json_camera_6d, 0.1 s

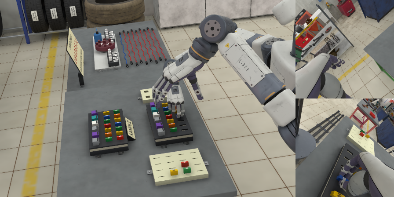R 150 72 1923, 9 87 48, 11 47 -88, 3, tips 13 37 123, 22 55 125, 5 55 124, -10 43 56, -22 41 51. L 86 -2 1127, 8 87 49, 100 -8 -2, 96, tips 15 12 123, 21 -106 124, 4 -106 125, -13 -107 122, -28 -104 102. Base. Camera 1922, -8 -87 -49
{"right": {"position": [0.150, 0.072, 1.923], "rotation": [0.990, -0.130, 0.060, 0.115, 0.468, -0.876], "gripper": 0.003, "thumb": [0.013, 0.037, 0.123], "index": [0.022, 0.055, 0.125], "middle": [0.005, 0.055, 0.124], "ring": [-0.010, 0.043, 0.056], "little": [-0.022, 0.041, 0.051]}, "left": {"position": [0.086, -0.002, 1.127], "rotation": [-0.026, -0.490, 0.872, 0.996, -0.084, -0.018], "gripper": 0.096, "thumb": [0.015, 0.012, 0.123], "index": [0.021, -0.106, 0.124], "middle": [0.004, -0.106, 0.125], "ring": [-0.013, -0.107, 0.122], "little": [-0.028, -0.104, 0.102]}, "base": [0.000, 0.000, 0.000]}

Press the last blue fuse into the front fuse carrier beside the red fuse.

{"right": {"position": [0.150, 0.071, 1.923], "rotation": [0.989, -0.134, 0.057, 0.114, 0.470, -0.875], "gripper": 0.008, "thumb": [0.013, 0.034, 0.123], "index": [0.022, 0.058, 0.125], "middle": [0.005, 0.058, 0.124], "ring": [-0.010, 0.043, 0.055], "little": [-0.021, 0.041, 0.051]}, "left": {"position": [0.084, -0.002, 1.129], "rotation": [-0.026, -0.489, 0.872, 0.996, -0.085, -0.018], "gripper": 0.096, "thumb": [0.015, 0.012, 0.123], "index": [0.021, -0.106, 0.124], "middle": [0.004, -0.106, 0.125], "ring": [-0.013, -0.107, 0.122], "little": [-0.028, -0.104, 0.102]}, "base": [0.000, 0.000, 0.000]}
